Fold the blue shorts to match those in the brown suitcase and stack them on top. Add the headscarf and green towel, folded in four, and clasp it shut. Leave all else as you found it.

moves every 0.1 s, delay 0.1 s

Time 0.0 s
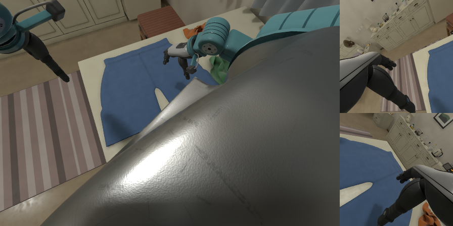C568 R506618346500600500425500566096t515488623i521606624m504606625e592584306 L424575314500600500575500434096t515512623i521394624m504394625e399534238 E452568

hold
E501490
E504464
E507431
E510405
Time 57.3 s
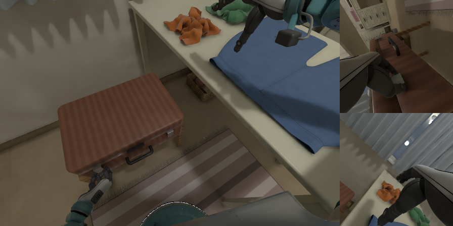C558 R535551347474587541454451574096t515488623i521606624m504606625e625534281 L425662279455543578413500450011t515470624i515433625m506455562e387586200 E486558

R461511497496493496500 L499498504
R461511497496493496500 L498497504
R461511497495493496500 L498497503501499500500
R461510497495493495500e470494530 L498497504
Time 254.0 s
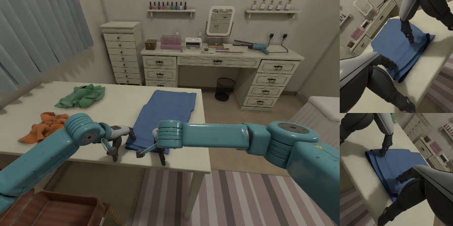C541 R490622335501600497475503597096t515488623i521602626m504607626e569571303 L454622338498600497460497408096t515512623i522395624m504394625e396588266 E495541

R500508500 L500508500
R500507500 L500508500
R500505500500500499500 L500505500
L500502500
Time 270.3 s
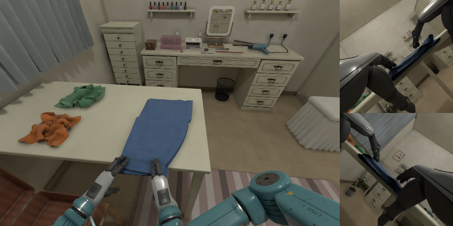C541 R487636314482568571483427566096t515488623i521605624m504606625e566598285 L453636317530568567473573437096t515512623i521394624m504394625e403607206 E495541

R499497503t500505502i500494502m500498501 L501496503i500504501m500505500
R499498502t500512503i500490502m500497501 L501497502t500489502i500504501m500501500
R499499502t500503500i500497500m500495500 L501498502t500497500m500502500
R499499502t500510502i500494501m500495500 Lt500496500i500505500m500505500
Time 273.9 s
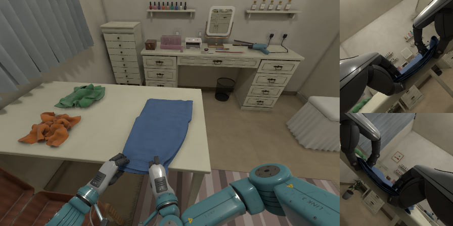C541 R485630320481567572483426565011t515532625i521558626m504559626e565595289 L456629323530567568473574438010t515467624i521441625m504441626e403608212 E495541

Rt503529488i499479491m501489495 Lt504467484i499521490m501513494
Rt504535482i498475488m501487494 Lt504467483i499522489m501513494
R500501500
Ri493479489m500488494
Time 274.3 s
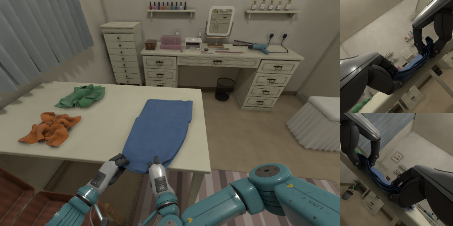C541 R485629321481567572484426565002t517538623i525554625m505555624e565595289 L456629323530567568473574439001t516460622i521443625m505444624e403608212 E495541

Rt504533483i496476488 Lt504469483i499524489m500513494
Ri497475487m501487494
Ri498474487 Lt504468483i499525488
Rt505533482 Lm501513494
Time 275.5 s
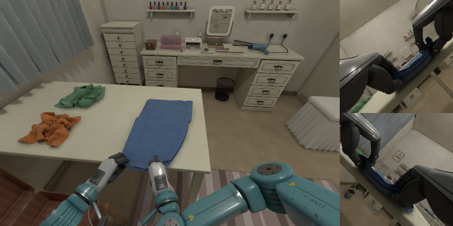C541 R485625320481571568484429569001t515539623i521554625m504554625e567593290 L456625323529571564473571435000t517460623i521443625m507446625e397605215 E495541

R500479497491500501500i497473486 L500479498491500501500
R500478498490500501500t504535481 L500479498490500501500t503466481m496513493
R500479498490500501500 L500478498490500501500
R500479498490500501500 L500479497489500501500e479479524
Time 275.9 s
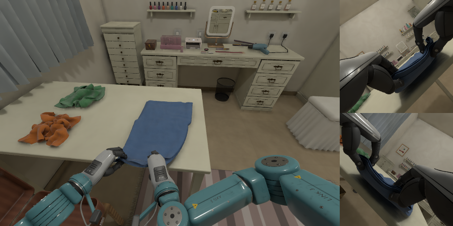C541 R484617319480579557485440578000t516538623i522554626m508553625e568589293 L456616322528580554472560425000t517460623i521443625m504447625e387597223 E495541

R500479498489500501500 L499479497489500501500e481479524
R499479497489500501500 L499479498490500501500i498526487e485481523
R499479497490500501500 L500479498490500501500
R500479497490500501500 L500479498489500501500
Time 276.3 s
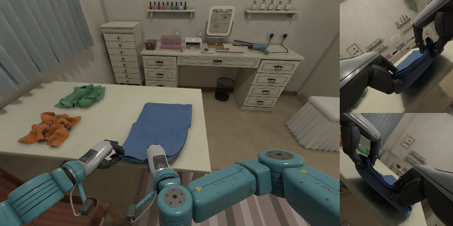C541 R484608317478587544486452587000t516538623i522554625m508553625e568586295 L456608320526587541471547417000t517460623i521444625m502448624e381589233 E495541

R500479498490500501500e496491507 L500479498490500501500t504465481
R500479498492500500500e495490507 L500480498492500500500
R500479498493500500500e494491506 L499480498493500500500
R500480498494501501500e494492505 L499479497494500501500i498527487m503512494
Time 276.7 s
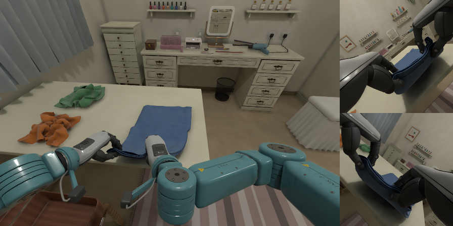C541 R484600316478591534486463592000t516538623i522553625m508553625e567583297 L456600319526592530471537412000t516460623i521444626m502448624e379585240 E495541

R500480498494501501500 L500480498494500501500
R499480498494500500500 L500480498494500500500
R500480498494500500500 L500479498493500500500i498527486
R500479498494500501500e494488507 L500479498493501501500
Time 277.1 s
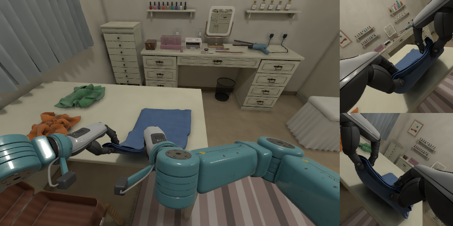C541 R484591315477594524487472595000t516538623i522553625m508553625e563580300 L456590317525595520471527408000t518461624i522444626m509448625e379580249 E495541

R500479498493500501500e495482510 L500480498494500501500
R500480498493500500500e497477511 L499480498494500500500
R500480498494500500500e498476511 L499479498494500500500
R500479498494500501500e499475510 L500479499493500501500
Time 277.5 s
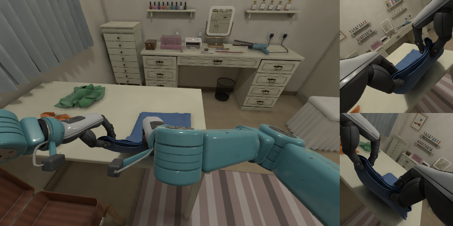C541 R484582313476596515487481597000t516538623i522553625m508553625e562571304 L455582316524596511470519406000t518461624i521444626m508448625e380575256 E495541

R500480498493500501500e499475509 L500480499493500501500
R500479498493500501500e500474508 L500480498494500501500
R499484498495500500500e501480506 L500484498495500500500
R500492499
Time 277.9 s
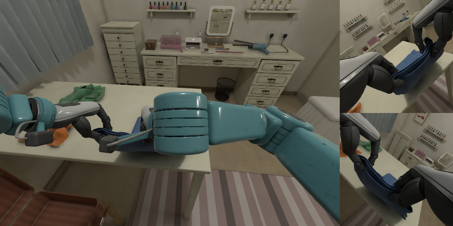C541 R484575312475597507487489599000t516538623i522553625m508553625e562562307 L455574315523597504470510405000t518461624i521444626m508448625e382571263 E495541

Lt503464480
hold
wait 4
R500501501 L500501501
R501505507e509497501 L500506506
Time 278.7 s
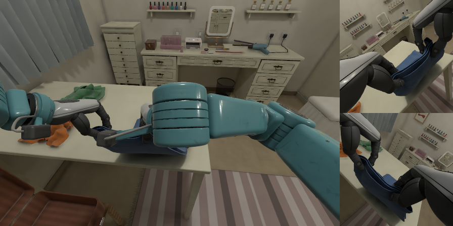C541 R484574312475597506487490599000t516538623i522553625m508553625e561560308 L455574315523597502470509405000t518461624i521444626m508448625e382570264 E495541

R501510513499500501500e515494501 L501511512499500500500
R502513516498500501500e515498499 L501514516498500501500
R502513516 L501514516
R501513515499500501500 L501514515499500500500
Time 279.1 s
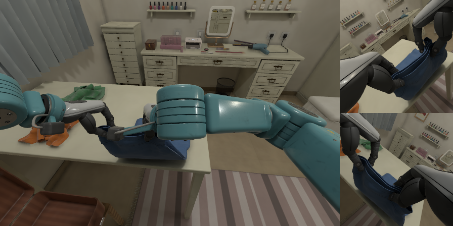C541 R484579317475597505487492599000t516538623i522553625m508553625e566559308 L456578320522597500470507405000t518461624i521444626m508448625e384572265 E495541

R502513514 L501513514499500500500
R501508509499500500500 L500508509
hold
L500500500
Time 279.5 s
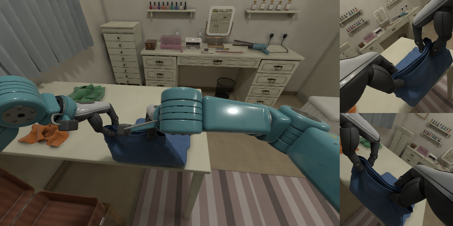C541 R484583322474597503487493599000t516538623i522553625m508553625e569562307 L456583325522597499470506405000t518461624i521444626m508448625e386574266 E495541

hold
R501500500
hold
B508499500
B522497500
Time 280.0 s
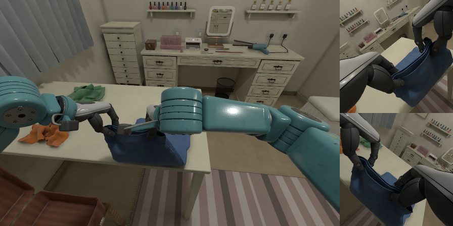C541 R485583322474597504487493599000t516538623i522553625m508553625e569562308 L456583325522597499470506405000t518461624i521444626m508448625e386574267 E495541

B537496501
B548495501
B552494501
B548494500
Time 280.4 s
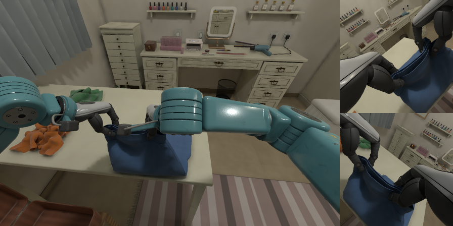C541 R485583322474597504487493599000t516538623i522553625m508553625e569562310 L456583325522597499470506405000t518461624i521444626m508448625e386574269 E495541

B539496500
B525498500
hold
hold
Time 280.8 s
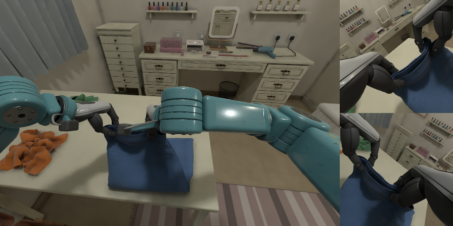C541 R485583322474597503487493599000t516538623i522553625m508553625e569562306 L456583324522597499470506405000t518461624i521444626m508448625e386574265 E495541

hold
hold
hold
hold
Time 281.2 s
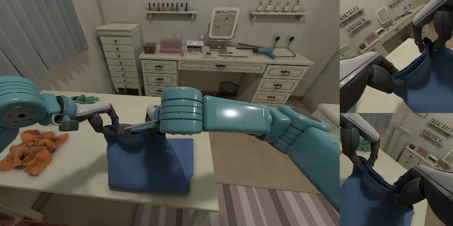C541 R485583322474597503487493599000t516538623i522553625m508553625e569562307 L456583325522597499470506405000t518461624i521444626m508448625e386574266 E495541

hold
L500500500
hold
hold
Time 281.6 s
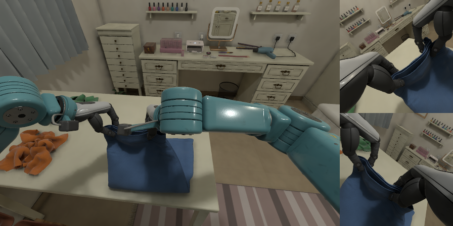C541 R485583322474597503487493599000t516538623i522553625m508553625e569562307 L456583325522597499470506405000t518461624i521444626m508448625e386574266 E495541

R500504506499499500500 L500504505499499500500
R500509511498499500500 L499509510498499500500
R500511514498499500500 L499511513498499500500
R499511514498498500500 L499511512498499500500
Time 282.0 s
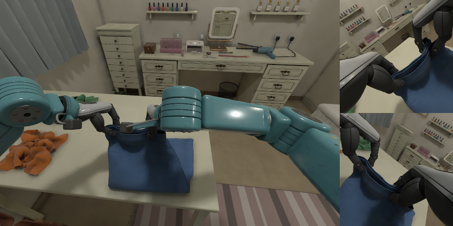C541 R484585325474597501486495599000t516538623i522553625m508553625e570563306 L456585327522597498471504404000t518461624i521444626m508448625e387575267 E495541

R499510514498498500500 L499510512498498500500
R500510514498499501500 L500510513498498500500
R500510514498499501500 L500510513498498500500
R500510514498498500500 L499510512498499500500
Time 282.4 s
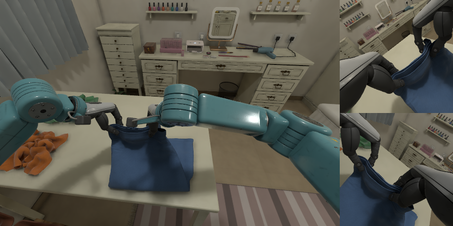C541 R484590331474596498484498599000t516538623i522553625m508553625e572565305 L456590333523597495473501404000t518461624i521444626m508448625e390577269 E495541

R500510513 L499511512498499500500
R500511513499499500500 L499511512498499500500
R500512513498499500500 L500511512498499500500
R500512513497499501500 L500511512498499500500
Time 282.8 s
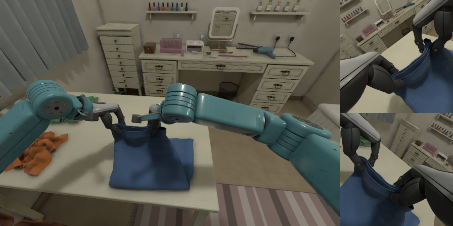C541 R484595337474596495482500598000t516538623i522553625m508553625e572567305 L456594338523597492475498403000t518461624i521444626m508448625e392578271 E495541

R500511512 L499512512498499501500
R500511513498500500500 L499512512
R500511513498500500500 L499512512498500500500
R500512512498500500500 L499512512
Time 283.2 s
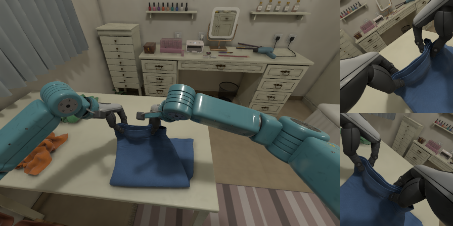C541 R484599341474596491481504598000t516537623i522553625m508553625e571568304 L455599342522597490475496403000t518461624i521444626m508448625e394579272 E495541

R500512512498499500500e498500500 L500512512498499500500
R500512512498499500500e497499501 L500512512498499500500
R500511513498500500500 L500511512498499500500
R500511512498500500500 L499511511498499500500
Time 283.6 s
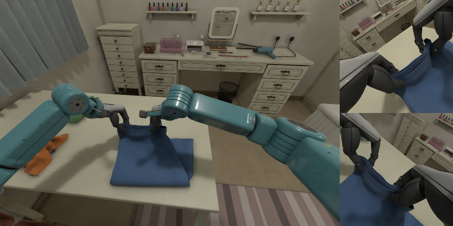C541 R484605347474596488480507598000t516537623i522553625m508553625e570569304 L455605348523596486476492403000t518461624i521444626m508448625e399579275 E495541

R500506507 L499507507
L500502502
R500500500
hold
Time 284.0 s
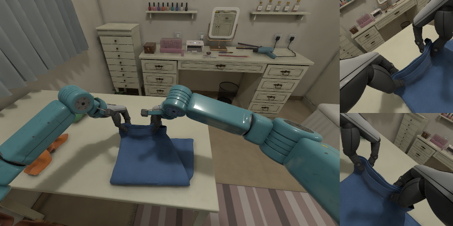C541 R484607350474596486480509598000t516537623i522553625m508553625e569569304 L455607350523596485477491403000t518461624i521444626m508448625e400580276 E495541

hold
R500504504 L500504503499500500500
R501508507499500500500 L500509507
R501511509498500500500 L500511509498500501500
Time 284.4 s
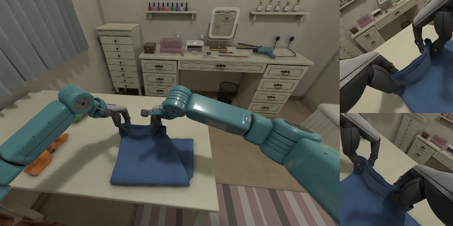C541 R484608351474596486480509598000t516537623i522553625m508553625e568570304 L455608351523596485477490403000t518461624i521444626m508448625e401580277 E495541

R500511509498500501500 L500510509498500501500
R500510509498499501500 L500510508
R501510508 L500510508499500500500
R501510509499500500500 L500510508498500500500
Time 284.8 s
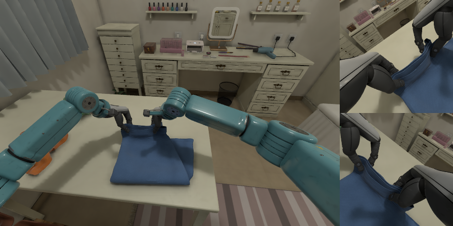C541 R484613354473595483479512597000t516537623i522553625m508553625e567571304 L455613355522596482477488404000t518461624i521444626m508448625e404580279 E495541

R500510509498500500500 L500510508
R500511508 L500511508499499500500
R500511507499500500500 L500511508498500500500
R501512507499500500500 L500511507498500500500
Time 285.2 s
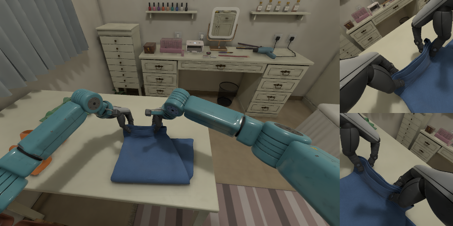C541 R484617357473594481479514597000t516537623i522553625m508553625e564572304 L455617358522595480477485404000t518461624i521444626m508448625e407580280 E495541

R501512507498500500500 L500512507
R500512506498500500500 L499513507499500500500
R500511506 L500511506498500500500
R501507504499500500500 L500506504
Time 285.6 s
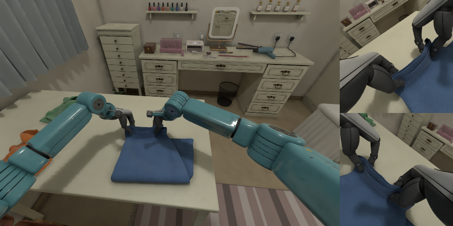C541 R484622360473594479479516597000t516537623i522553625m508553625e561573303 L455622361522595478477483404000t518461624i521444626m508448625e410580282 E495541

hold
hold
hold
R500500502t504536482 L500501501
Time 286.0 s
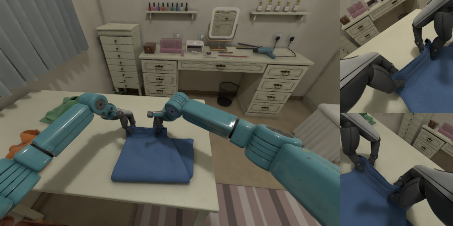C541 R484624361473594478479517596000t516537623i522553625m508553625e560573303 L456624362522595477477482404000t518461624i521444626m508448625e412580283 E495541

R500500503t503528487i498481491m497491495 L500500503t501472487i498520490m497509495
R500499504t501511496i499495497m497499498 L500500504t499490496i499507496m496500498
R500499504t500500501i500503500m498504500 L500500504t497501500i499499499m497496500
R500500503t501494501i501508500m499509501 L500499504t497507501i498494500m498491501
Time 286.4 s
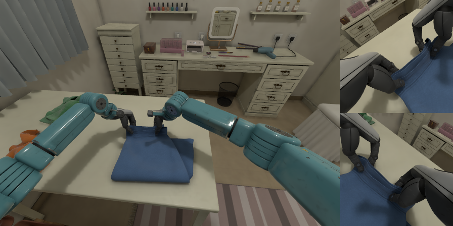C541 R484624362473594478479517596002t515538623i520554625m505554625e560573303 L456624363522595477477482404001t518461623i522443626m505446625e412580284 E495541

R500500503t500497501i500505500m499505501 L500499503t497506501i499497500m499494501
R500499503t500492500i500509499m499509500 L500500503t497510501i499493500m499490501
R499499503t500497500i500505500m500502500 L500500503t498506500i499497500m499497500
R499500503t500494500i500507500m500505500 L500500503t500506500i500494500m500495500
